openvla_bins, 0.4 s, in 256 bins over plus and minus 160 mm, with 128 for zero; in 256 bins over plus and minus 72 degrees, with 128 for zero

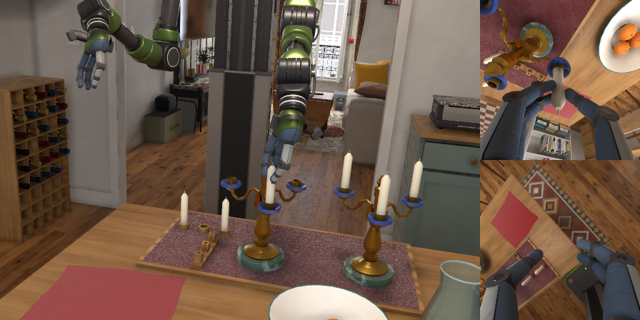R -423 -216 1344, -18 98 -3, -64 -9 77, 51, tips 0 -35 145, 12 33 146, -12 33 146. L 74 33 1080, -29 92 25, 23 32 -92, 11, tips 0 14 145, 12 -14 146, -12 -14 146. Base. Camera 632, 6 -95 -30

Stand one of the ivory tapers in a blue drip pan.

128 128 128 128 128 128 103 128 128 128 128 128 128 128 128 128 129 110 123 128 128 128 54 128 137 128 128 119 128 128 119 128 128 128 128
